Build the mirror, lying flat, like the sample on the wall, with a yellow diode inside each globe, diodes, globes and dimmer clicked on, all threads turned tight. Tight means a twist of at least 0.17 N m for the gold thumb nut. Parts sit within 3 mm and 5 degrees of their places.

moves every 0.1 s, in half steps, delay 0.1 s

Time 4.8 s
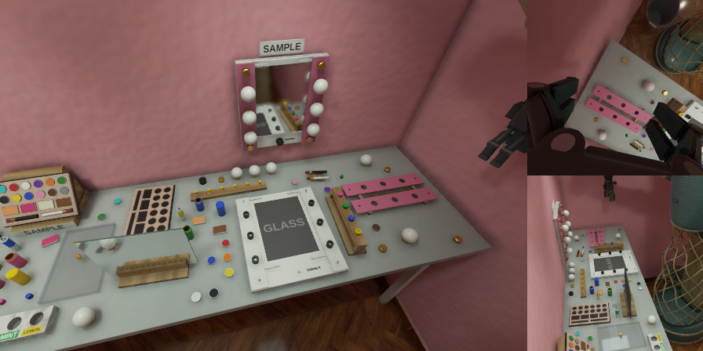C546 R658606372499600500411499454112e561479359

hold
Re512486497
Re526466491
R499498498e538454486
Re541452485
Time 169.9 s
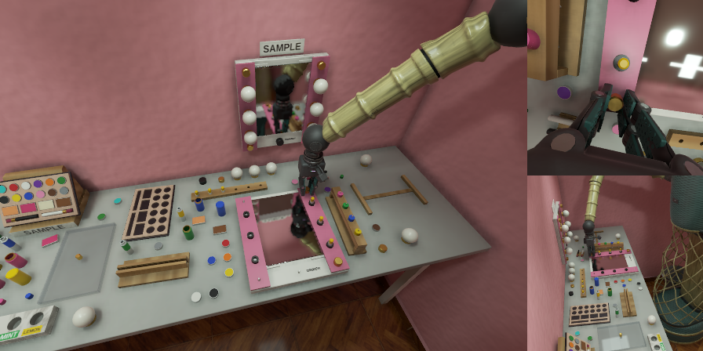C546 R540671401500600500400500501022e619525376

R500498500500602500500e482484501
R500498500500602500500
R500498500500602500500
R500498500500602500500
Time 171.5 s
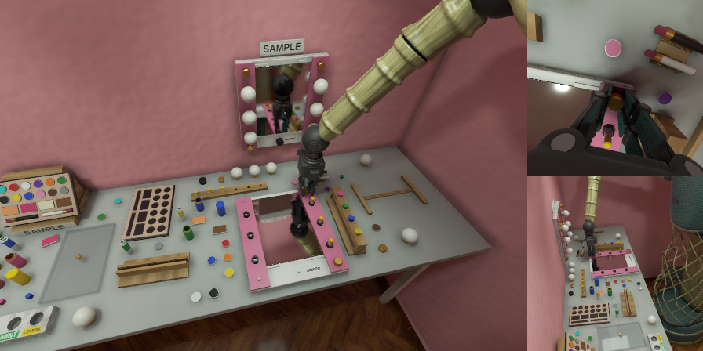C546 R540672400500600500600500502022e602514376

R501496502500608500500
R501496502500608500500e450474493
R501496502500606500500
R501496502502608499500
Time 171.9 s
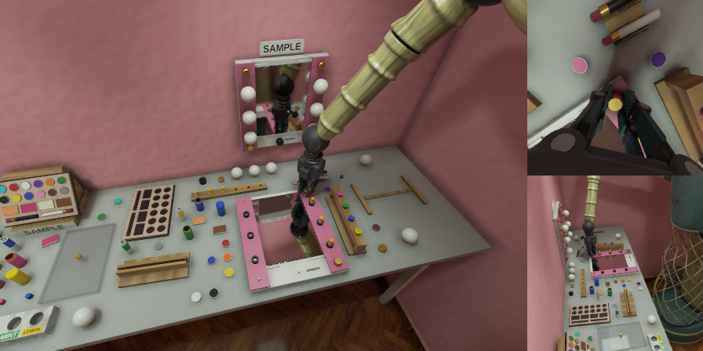C546 R540672400500600499571500430022e593509375

R501496502502608499500
R501496502502608499500
R501496502501606498500
R501496504499606498500
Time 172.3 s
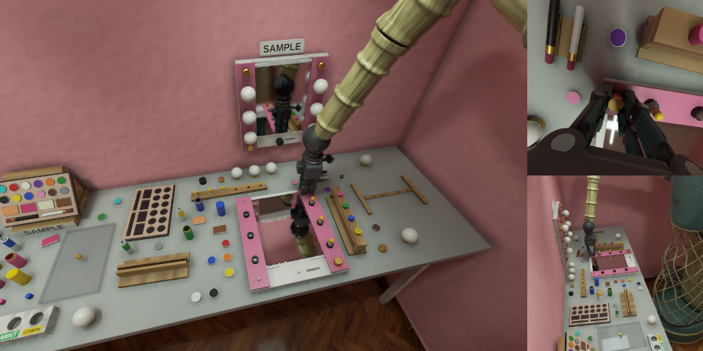C546 R540672400499600499498499400022e582504373

R501496504499576498500
R501496504501532498500
hold
hold
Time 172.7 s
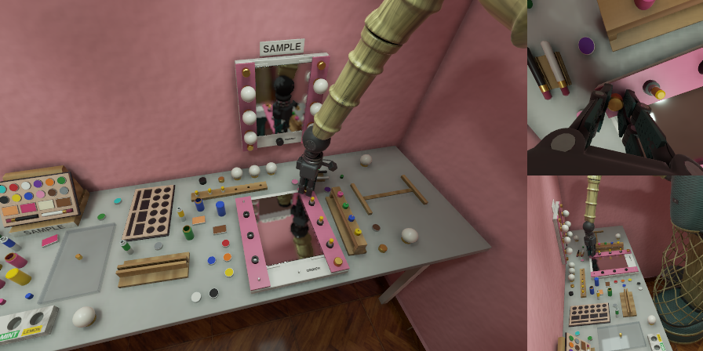C546 R540672400500600500456499410022e573502371

R501496504500500500514
hold
R501496502
hold
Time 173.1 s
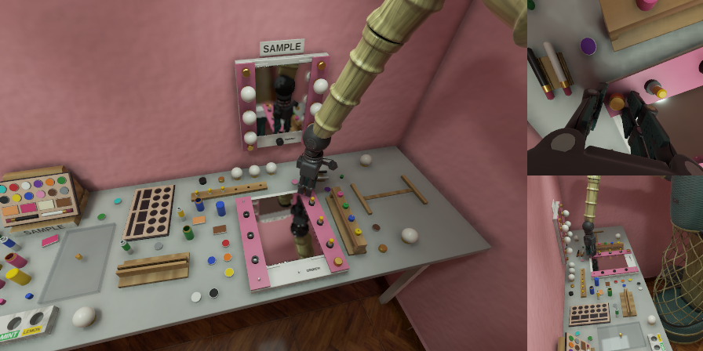C546 R540671401499600499455499411036e574502371

R499500496502486499500
R499500498502444499500
R499500498499408498500e541514512
R500500500500394500500
